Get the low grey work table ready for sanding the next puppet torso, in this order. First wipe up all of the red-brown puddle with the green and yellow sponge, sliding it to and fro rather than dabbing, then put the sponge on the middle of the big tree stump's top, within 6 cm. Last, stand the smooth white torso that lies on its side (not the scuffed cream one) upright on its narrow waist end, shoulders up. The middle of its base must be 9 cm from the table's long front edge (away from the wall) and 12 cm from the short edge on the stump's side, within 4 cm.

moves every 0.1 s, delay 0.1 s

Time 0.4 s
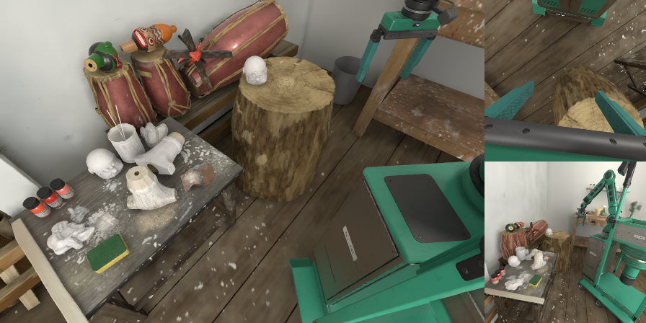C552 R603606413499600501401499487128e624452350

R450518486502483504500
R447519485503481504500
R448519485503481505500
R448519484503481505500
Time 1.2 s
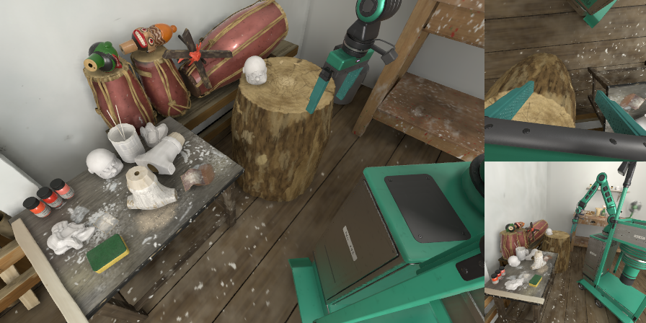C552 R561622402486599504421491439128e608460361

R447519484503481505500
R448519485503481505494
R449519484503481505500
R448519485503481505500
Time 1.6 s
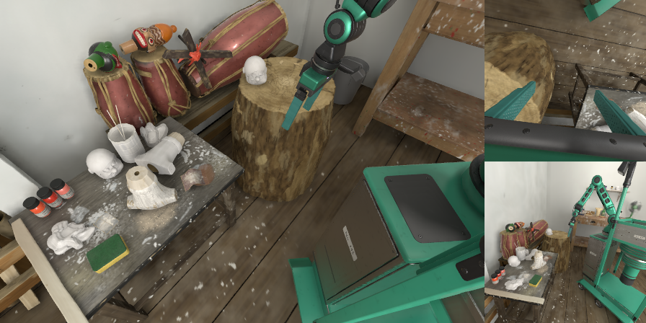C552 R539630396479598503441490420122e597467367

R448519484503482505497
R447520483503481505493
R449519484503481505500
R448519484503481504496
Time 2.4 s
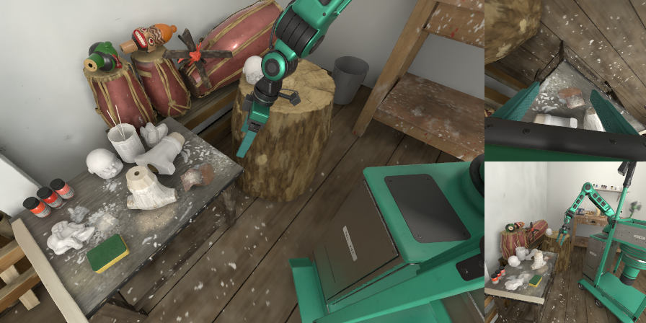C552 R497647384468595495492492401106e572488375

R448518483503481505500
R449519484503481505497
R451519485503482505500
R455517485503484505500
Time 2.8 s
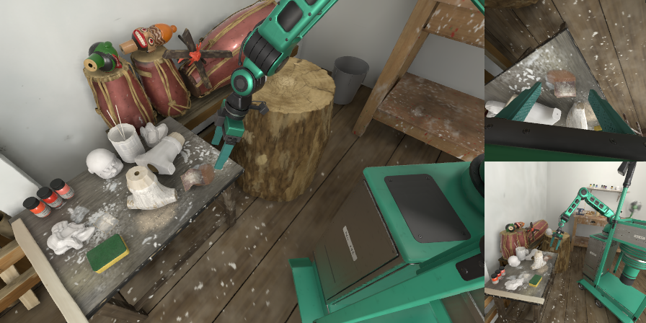C552 R475655378464593489519496402098e559501374

R464513489502487504500
R474509492501491503500
R485504495501495502500
R494502497501498501497
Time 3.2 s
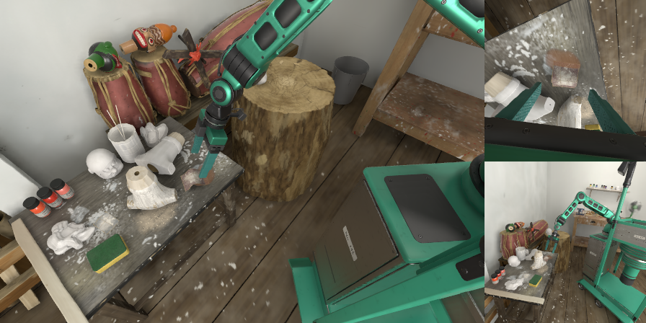C552 R462660374463592485536499407098e551512373

R499499499500500501497
R501499499500500500497
hold
hold
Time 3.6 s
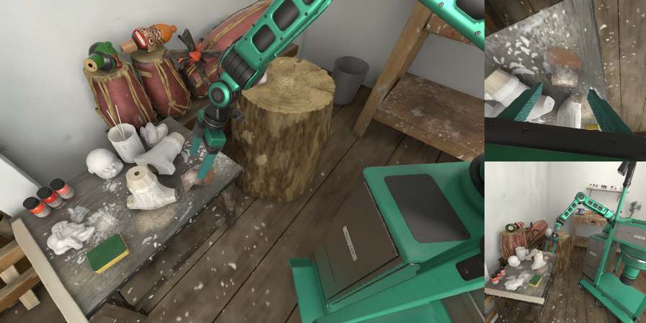C552 R461660373462591485537500407095e550513372

hold
hold
hold
hold
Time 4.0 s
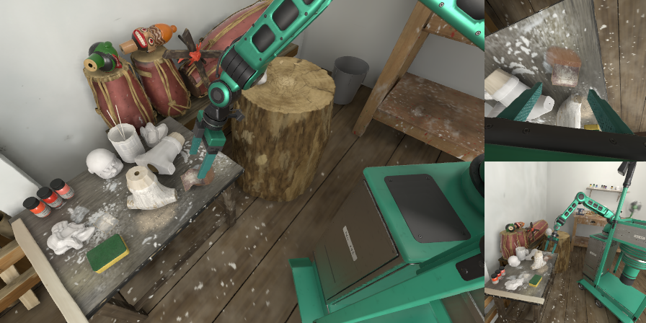C552 R461660374462591485537500407095e550513372

hold
hold
R500506499500500500497
R499514499500500500494
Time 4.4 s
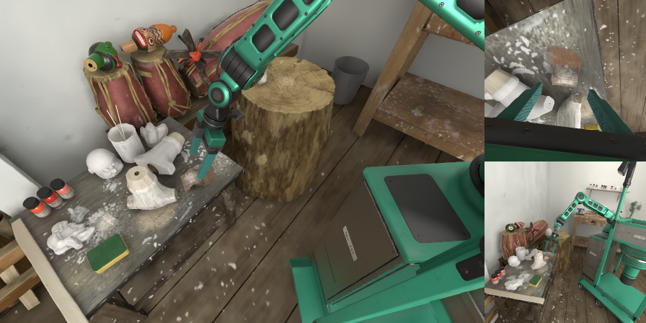C552 R461660374462591485537500407095e550513372

R498524500500499500500
R497527500
R496528499
R496525497
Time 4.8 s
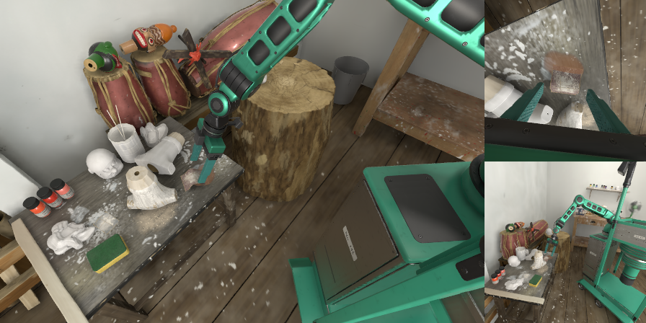C552 R460670374463591484538500407089e547520373

R496519498
R497515498
R498506499
hold
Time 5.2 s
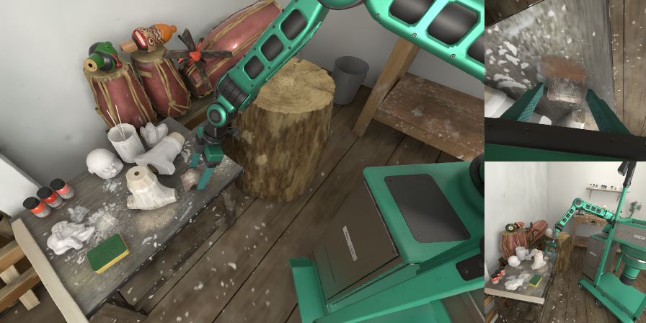C552 R459678373463591484538500407089e544528374

hold
R501499500500499500472
hold
hold
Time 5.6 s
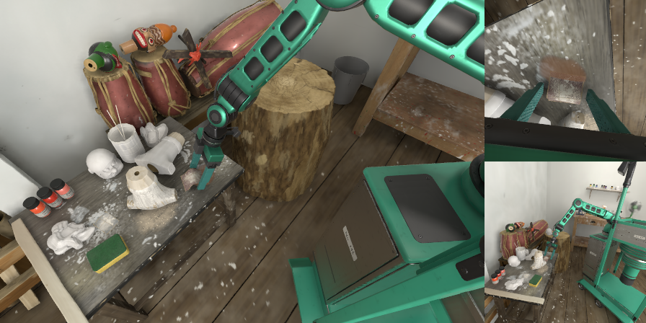C552 R459678373463591484538500408089e544529374

hold
hold
hold
hold
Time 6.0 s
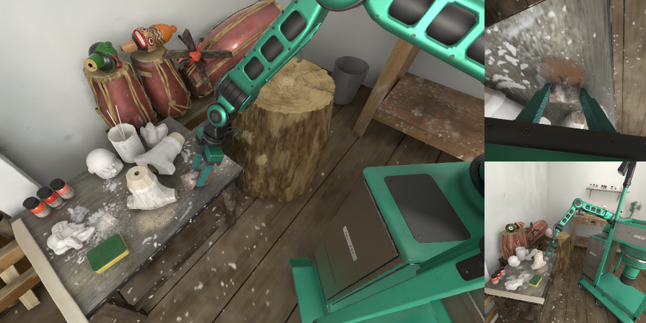C552 R459678373463591484538500408061e544529374

hold
hold
hold
R500491502
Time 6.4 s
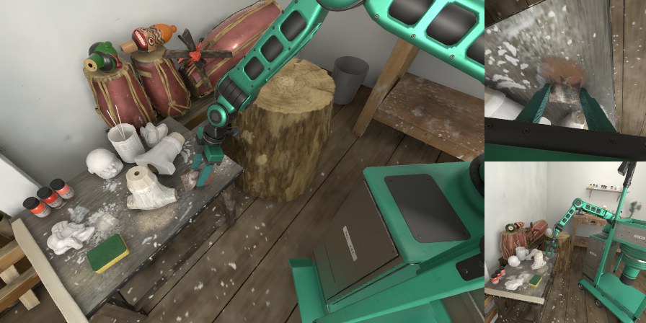C552 R459678373463591484538500408061e544529374

R500484508500501500500
R499484521500503500500
R499491535500505500500
R499496547500506500500
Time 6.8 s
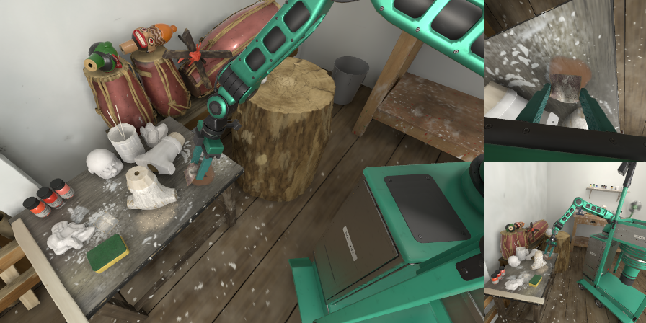C552 R459674379462591485536500407061e546526375

R499499553500507500500
R499503549500507500500
R499507539500506500500
R499510527
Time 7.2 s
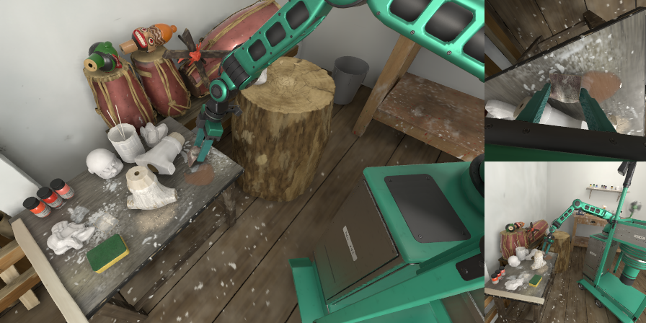C552 R458674399461591488527499404061e550530381

R500512514501502500527
R500508505501501501500
hold
hold
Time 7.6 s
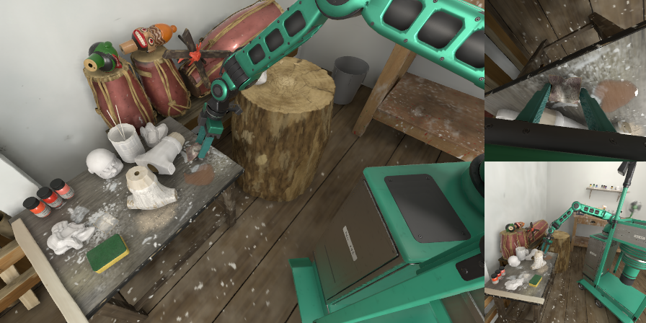C552 R458678405461591490525500403061e550536384

hold
hold
hold
hold
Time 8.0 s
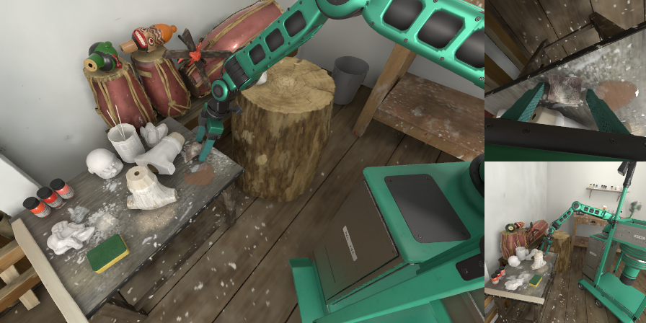C552 R458678405460591490524500403088e550536384

R502488499
R504477499
R504468493500499500500
R504469482500498500500
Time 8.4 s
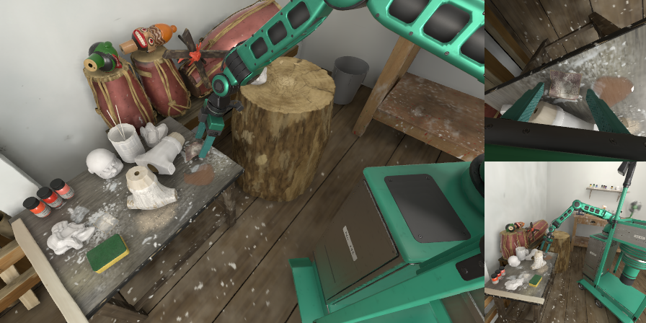C552 R459672405460591490524500403088e551532384

R502476465500497500500
R500485451500496500500
R498490441499495500500
R498491441499495501500
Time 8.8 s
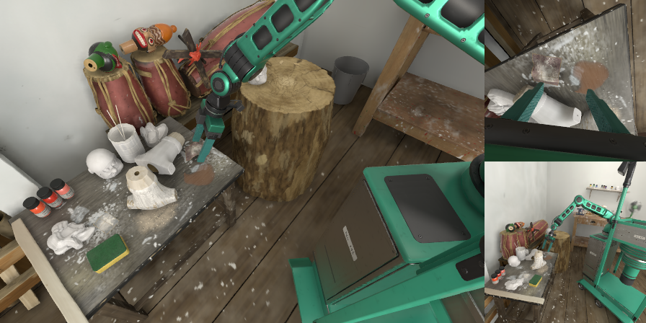C552 R459664390460591488529500404088e552520379

R499492441499495501500
R499492441500495501500
R498491440500495501500e493495486
R498492441499495500500
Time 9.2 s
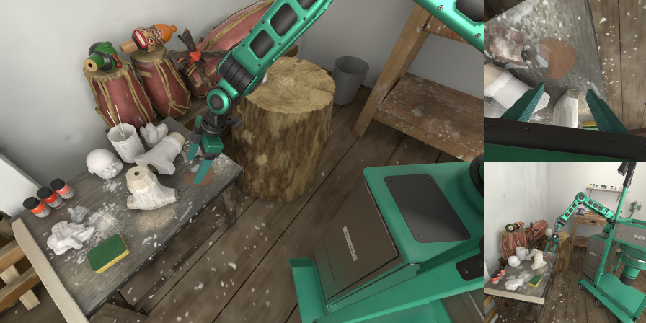C552 R458661366460590485536500407088e548513370

R498491440499494500500
R497491439500494501500
R492493442500495501500
R484494443499495501503
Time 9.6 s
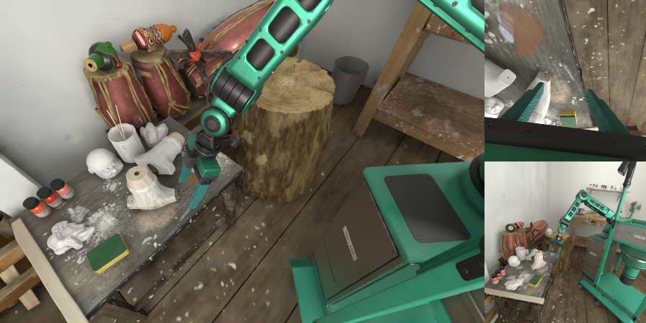C552 R457658341460590481543500410088e545509361

R473497449499494501500
R464499456500494501505
R455502465500495500500
R449503473500496501500
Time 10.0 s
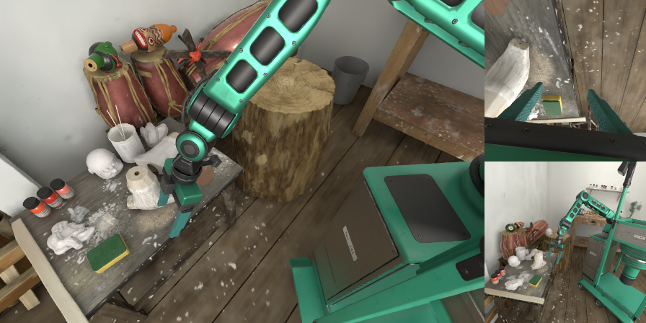C552 R445657322461589477550500413093e538513350

R445506481500496501500
R446506486500496501504
R448506489499497501500
R452505489499498502500
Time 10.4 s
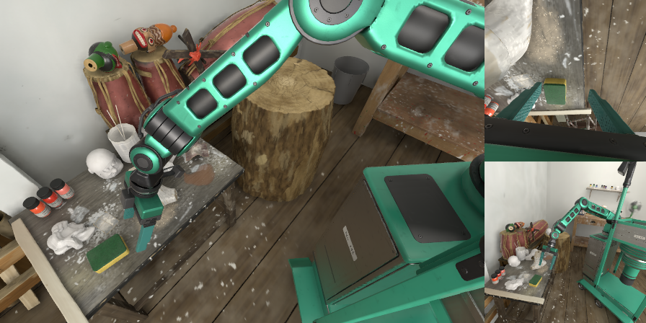C552 R423659314462589474555499416097e529527341

R463504492500498502500
R476502495
R487501498
hold
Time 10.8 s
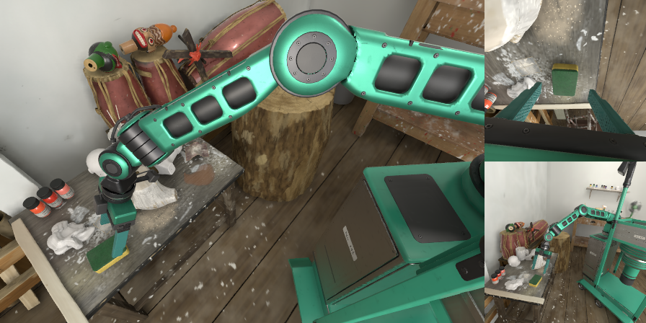C552 R409661312462588473557499418097e524543334

hold
hold
R498506497501500499497
R495514495501500498493
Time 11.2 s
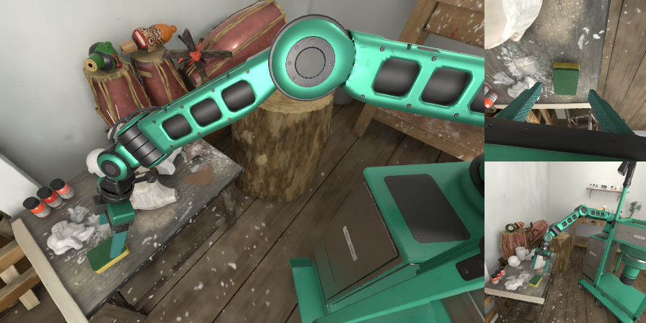C552 R409661312461588473557500418097e523544334

R492525492501500498500
R489529492502500499500
R490530490501500499500
R490524493
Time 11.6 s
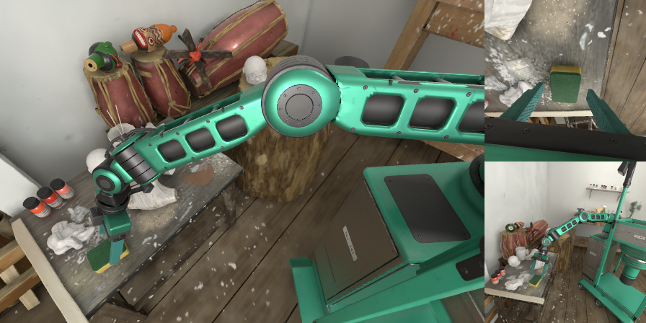C552 R405671308464590475557500418090e521557328

R493517496
R495512494
R497506497
hold
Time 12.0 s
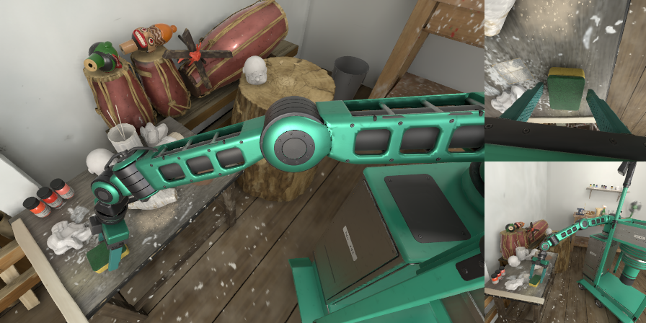C552 R402678306464590474557499418090e521572322

hold
R501499499500500500460
R501499500500500500460
R501499499501500500460
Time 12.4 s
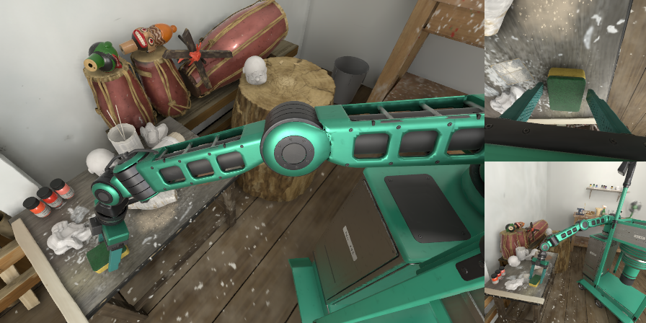C552 R402678306464590474557499418090e522574321

R501499500501500500460
R502499499500500500490
hold
hold
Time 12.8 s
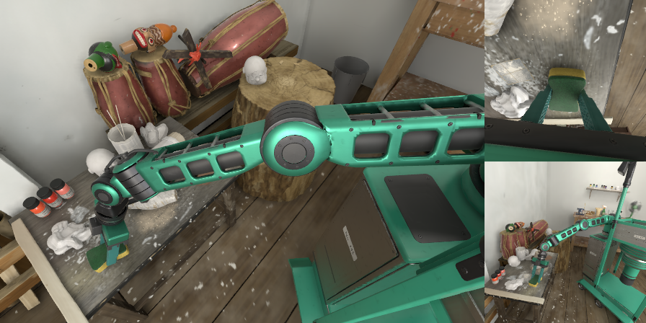C552 R402678307464590475557500418052e522574321

R501500499500500500496
hold
hold
hold
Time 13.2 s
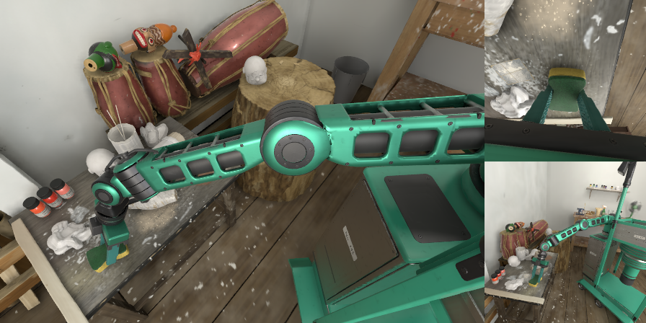C552 R402678307464590475557500418049e522573322

hold
hold
hold
hold
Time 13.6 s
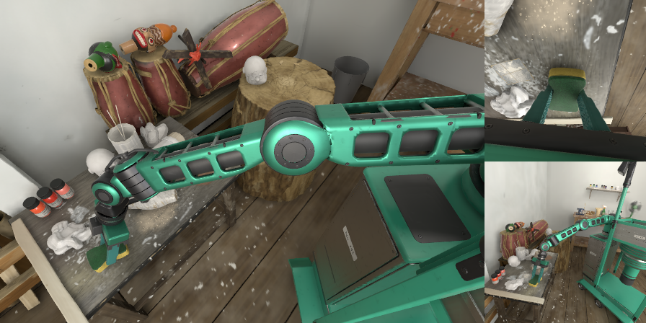C552 R402678307464590475557500418049e522573322

hold
R502500499
hold
hold
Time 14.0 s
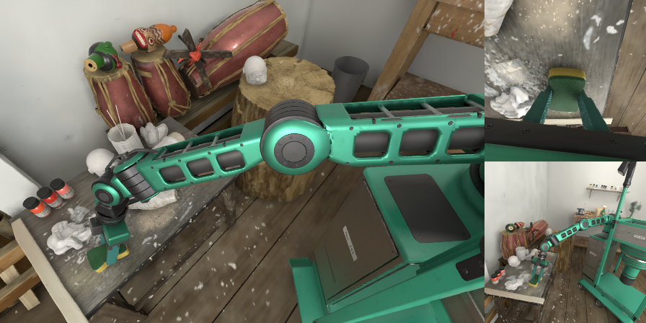C552 R402678306464590475557500418049e521573322

hold
R503489501
R507478503
R513465507500501500500
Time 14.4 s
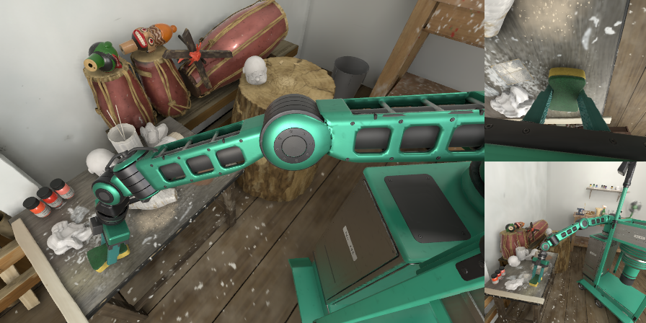C552 R403676307464590475557500418049e521571322

R522463510
R533463515500503500500
R543471518500504500500e517436539
R549475520500505499500e521443539
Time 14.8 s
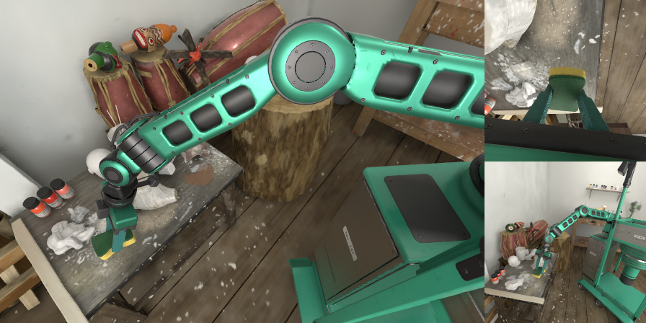C552 R413662312462590476554500416049e523544332

R549477521500504499500
R549477521500504499500
R548480523500505499500
R548483528500505499500
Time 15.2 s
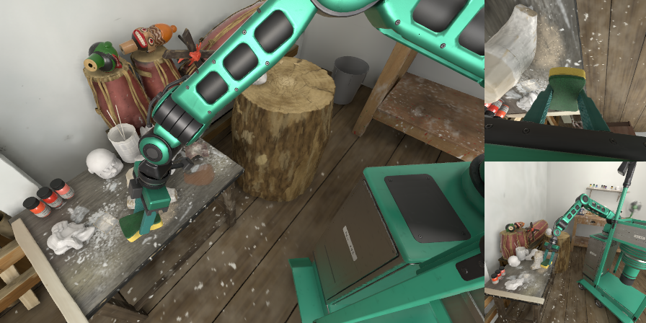C552 R433653321461589479548500412049e532520344

R545489533500505499500
R541494540500506499500
R537500543500506499500
R531508546500505499500
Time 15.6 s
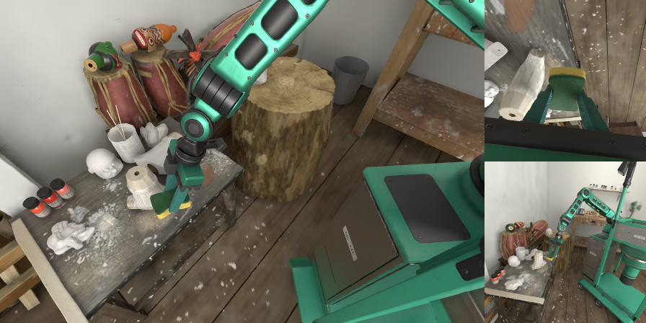C552 R451649335459590482541500409049e543506353

R525514549500505499500
R519519549499505499500
R516523551500505499500
R512524550500505500500
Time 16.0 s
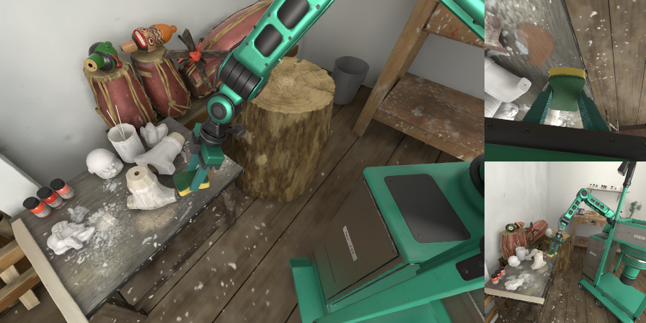C552 R461655356459590485534499406049e549506364

R511524551500505500500
R511523549500505500500
R509521542500504500500
R508517535501504500500
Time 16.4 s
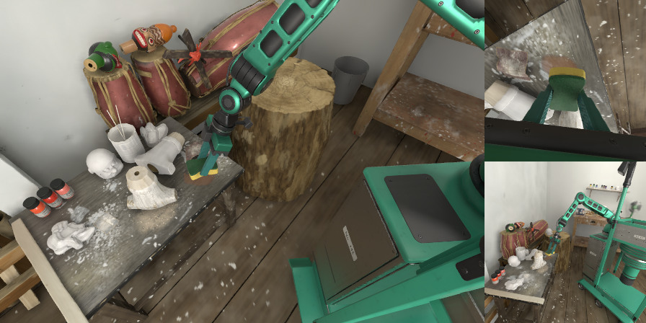C552 R466665376458590487528499404049e551514375

R505510522
R503504511
R502502505
hold
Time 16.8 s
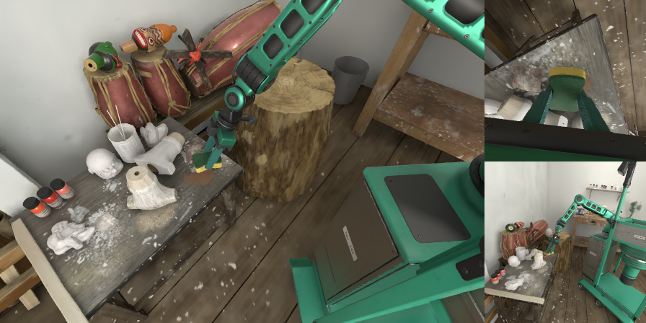C552 R468669384458590489525500403049e553518380

hold
hold
hold
hold
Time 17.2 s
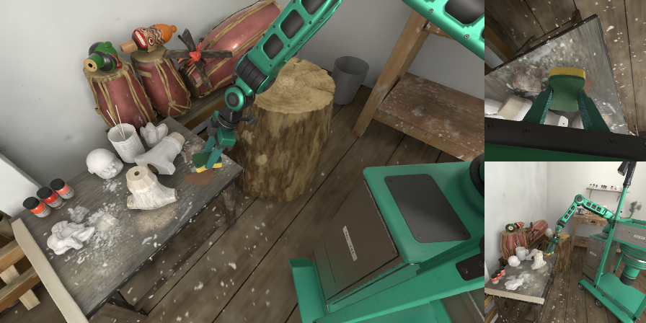C552 R468670385458590489525500403049e553519380

R499499499
hold
hold
hold
